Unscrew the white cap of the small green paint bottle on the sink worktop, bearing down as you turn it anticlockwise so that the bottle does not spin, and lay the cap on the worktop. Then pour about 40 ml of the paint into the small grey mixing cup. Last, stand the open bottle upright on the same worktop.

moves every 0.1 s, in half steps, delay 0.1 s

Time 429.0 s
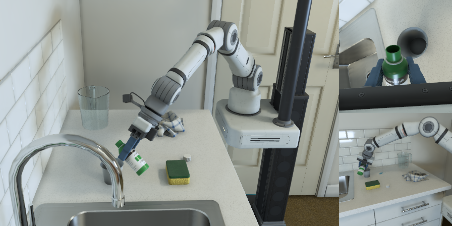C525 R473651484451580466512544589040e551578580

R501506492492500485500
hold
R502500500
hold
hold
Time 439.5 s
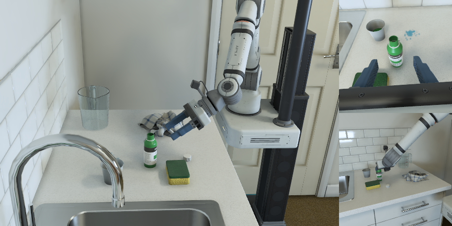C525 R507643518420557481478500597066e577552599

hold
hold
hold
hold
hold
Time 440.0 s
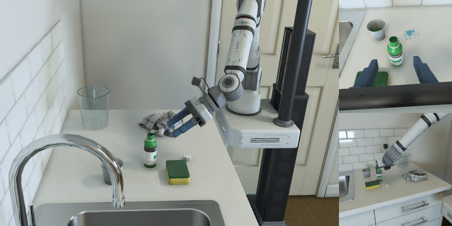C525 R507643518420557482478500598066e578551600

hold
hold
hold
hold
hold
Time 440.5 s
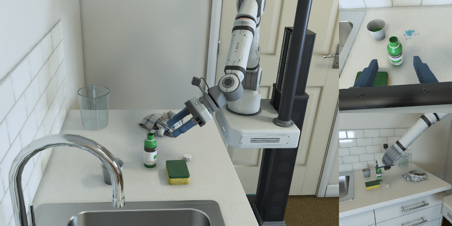C525 R507643518420557482478500598066e578551600

hold
hold
hold
hold
hold
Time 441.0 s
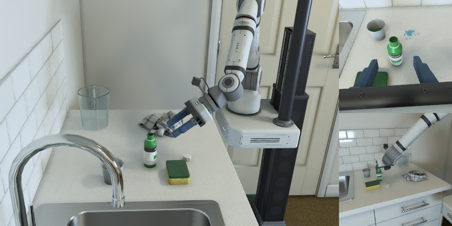C525 R507643518420557482478500598066e578551600

done
